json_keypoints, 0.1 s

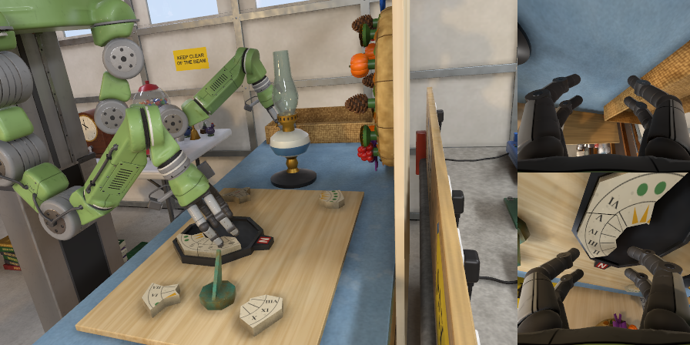R 524 -111 73, 36 25 -90, -58 82 0, 69, tips 18 -42 147, 18 43 147, -18 41 146, -18 -41 146. L 431 523 125, 31 29 -90, -55 83 8, 68, tips 18 42 147, 18 -42 146, -18 -42 146, -18 42 146. Base. Camera 938 -742 446, -42 84 -34, 91 40 -12
{"right": {"points": [480.8, -141.1, 181.1, 549.8, -146.9, 73.5, 498.4, -74.5, 73.3], "thumb": [18.4, -42.3, 146.6], "index": [18.4, 42.5, 146.7], "middle": [-18.4, 41.2, 146.0], "ring": [-18.4, -41.3, 146.2]}, "left": {"points": [393.6, 487.6, 233.0, 406.6, 559.4, 128.1, 455.1, 486.4, 121.0], "thumb": [18.4, 42.1, 146.9], "index": [18.4, -41.7, 146.5], "middle": [-18.4, -41.7, 146.5], "ring": [-18.4, 41.7, 146.5]}, "base": [0.0, 0.0, 0.000]}

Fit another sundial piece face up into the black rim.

{"right": {"points": [469.8, -104.2, 196.0, 538.6, -107.0, 88.3, 483.8, -37.4, 87.8], "thumb": [18.4, -42.0, 146.6], "index": [18.4, 42.4, 146.7], "middle": [-18.4, 41.8, 146.5], "ring": [-18.4, -41.6, 146.2]}, "left": {"points": [393.5, 488.0, 232.8, 406.5, 559.8, 127.9, 455.1, 486.7, 120.8], "index": [18.4, -41.6, 146.9], "middle": [-18.4, -41.6, 146.9], "ring": [-18.4, 41.6, 146.9]}, "base": [-0.1, -0.1, 0.000]}
